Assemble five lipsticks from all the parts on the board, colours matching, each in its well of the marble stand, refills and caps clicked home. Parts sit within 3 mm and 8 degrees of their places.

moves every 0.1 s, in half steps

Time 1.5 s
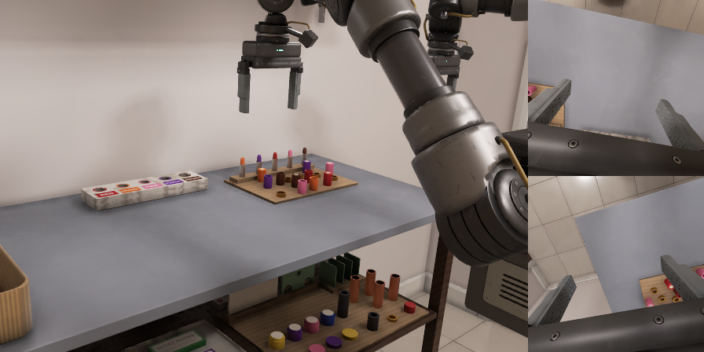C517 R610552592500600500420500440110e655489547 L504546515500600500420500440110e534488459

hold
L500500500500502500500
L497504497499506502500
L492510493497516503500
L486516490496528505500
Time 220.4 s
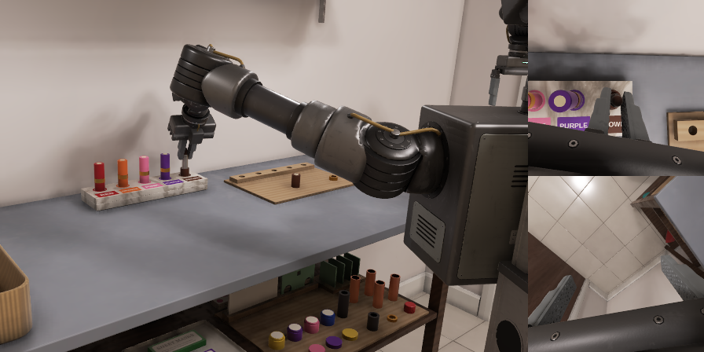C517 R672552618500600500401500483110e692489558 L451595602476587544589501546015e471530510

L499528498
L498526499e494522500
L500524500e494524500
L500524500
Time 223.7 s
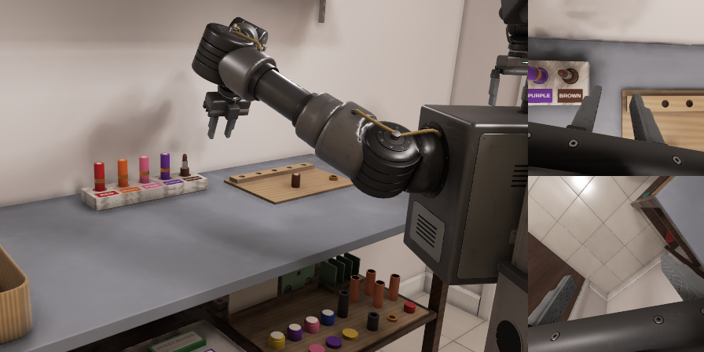C517 R672552618500600500401500483110e692489558 L476581608479589539588500547038e481519521

L616524525493500496500e549490553
L615522527493500496500e556486555
L615526527493500496500e563484555
L615522527495500496500e568486556
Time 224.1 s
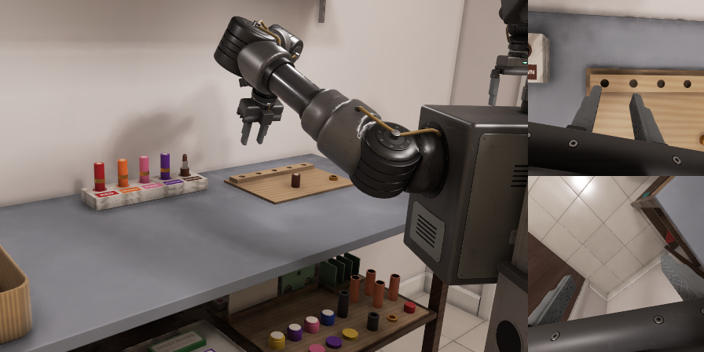C517 R672552618500600500401500483110e692489558 L495585612481591536588500547038e492516531

L616522525495500496500
L616522525493500496500
L614524524493500496500
L613524526493498496500e587496550
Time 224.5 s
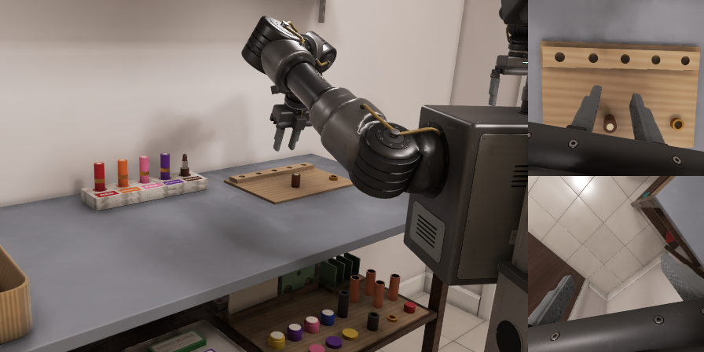C517 R672552618500600500401500483110e692489558 L520590618483594531588500548038e506517542

L615524527495498496500e594494548
L615520527495500496500
L614522524494500498500
L602524523494500498500
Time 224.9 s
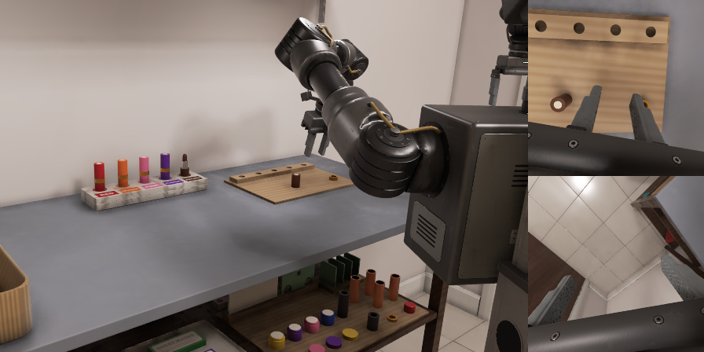C517 R672552618500600500401500483110e692489558 L543595623485595527588500548038e524517552

L585524517
L555524513499500498500
L527524506
L506516502
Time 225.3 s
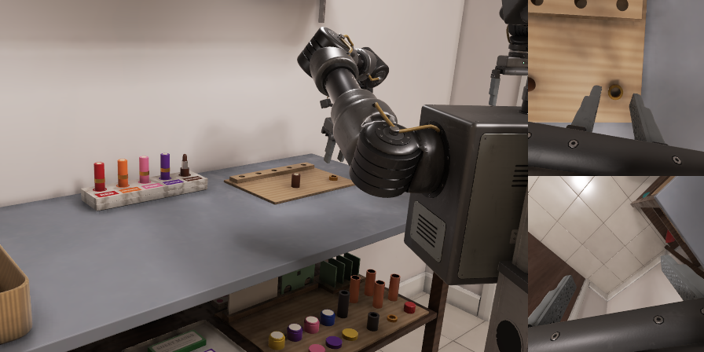C517 R672552618500600500401500483110e692489558 L555599626486596525587500548038e535521556

hold
L500500500
hold
hold
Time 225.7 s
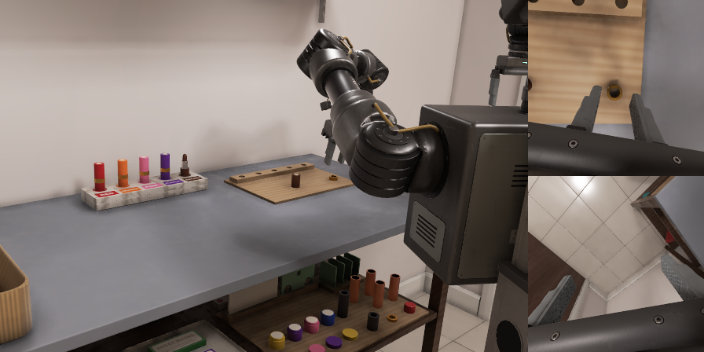C517 R672552618500600500401500483110e692489558 L555600626486596525588500548038e535522556

L500512500
L499528502
L499544502
L499550502
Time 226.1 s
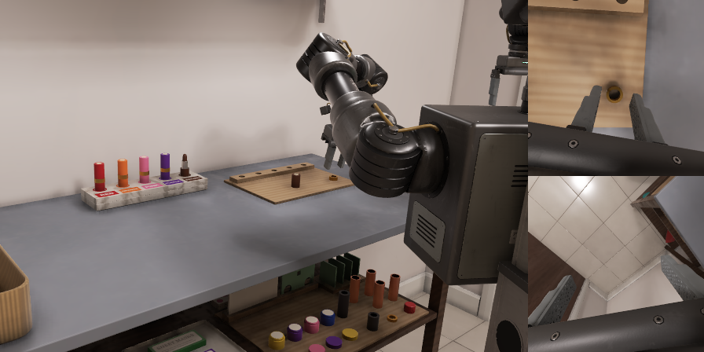C517 R672552618500600500401500483110e692489558 L555605626486596525588500548038e535525557

L500544500
L501528498
L501514498
hold
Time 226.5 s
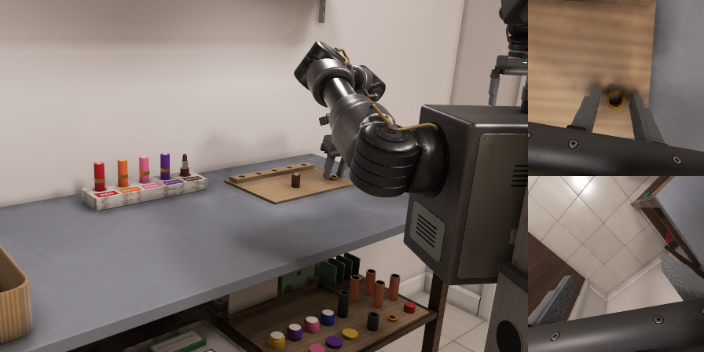C517 R672552618500600500401500483110e692489558 L555611626486596525588500548038e534529559

hold
L500498500500500500462
hold
hold
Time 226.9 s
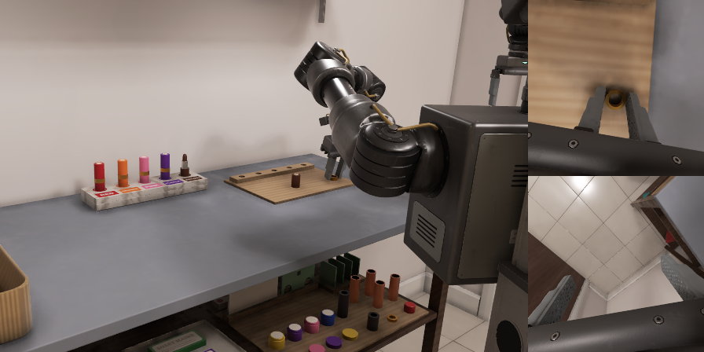C517 R672552618500600500401500483110e692489558 L555611626486596525588500548024e534529559

L500500500
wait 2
L498486499
L492470498
L463456491
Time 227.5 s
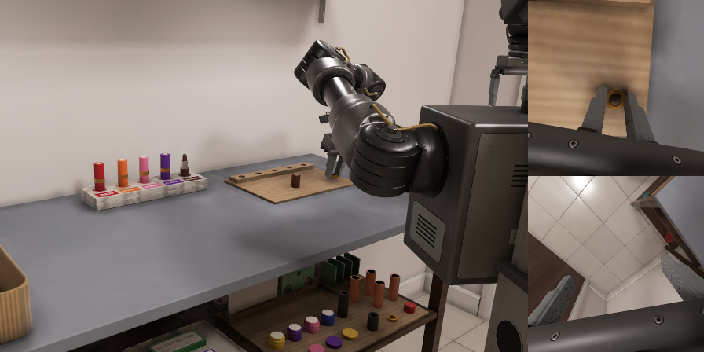C517 R672552618500600500401500483110e692489558 L555610626486596525588500548024e534527558

L432456483500498500500
L405464477500496500500e427468465
L391474475500496500500e422472461
L387478474500496500500
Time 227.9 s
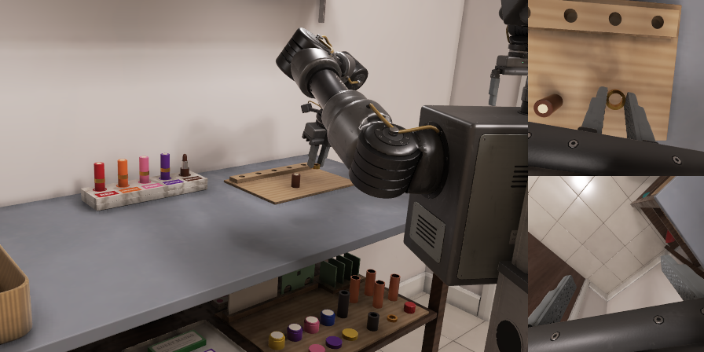C517 R672552618500600500401500483110e692489558 L539602622485596526587500550024e521521552

L389478472500494500500
L391478473500494500500
L389480472500494500500
L387480474500494500500
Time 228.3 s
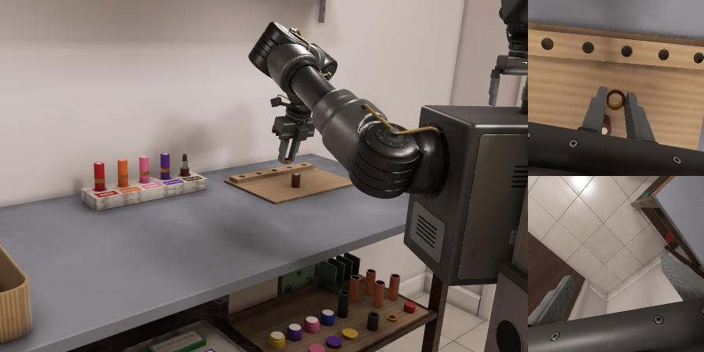C517 R672552618500600500401500483110e692489558 L517598617485596525585500553024e506519544

L387480474499494502500
L389478474499494502500
L389478474
L389478474500496500500e460492461
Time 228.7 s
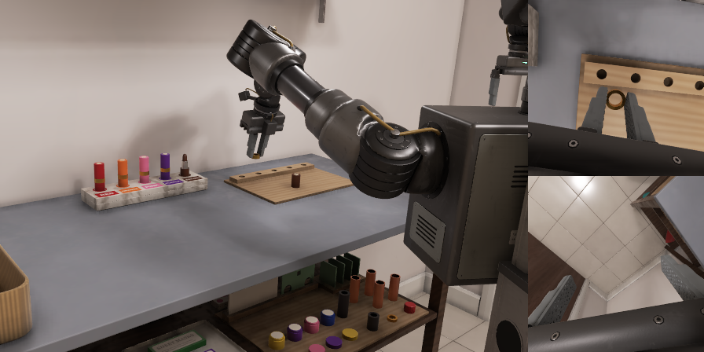C517 R672552618500600500401500483110e692489558 L495594612483596524583500556024e496519536

L389478474500494500500
L389478474500494500500
L391480473500494500500
L389480472500494500500
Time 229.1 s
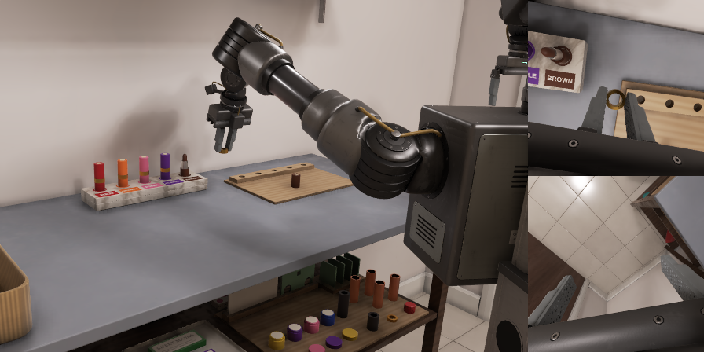C517 R672552618500600500401500483110e692489558 L473590607483596524581500559024e490518529

L391480473
L400482478499496502500
L416488481
L445502487
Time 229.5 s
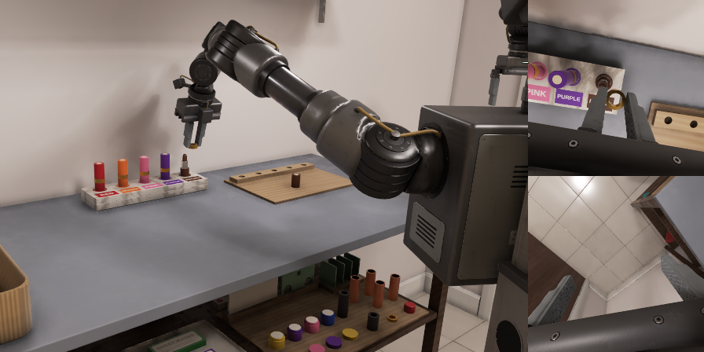C517 R672552618500600500401500483110e692489558 L456587603482596523579500561024e487519528

L473512494
L490512497
L498506499
hold
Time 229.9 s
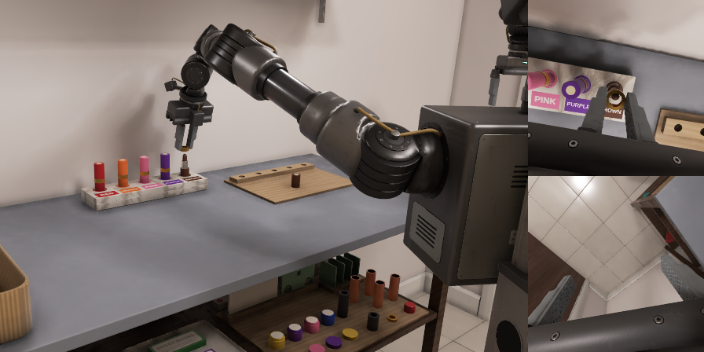C517 R672552618500600500401500483110e692489558 L450588601482596523579501561024e486521528

hold
hold
L500514500507500504500
L502528499514500510500e451524456
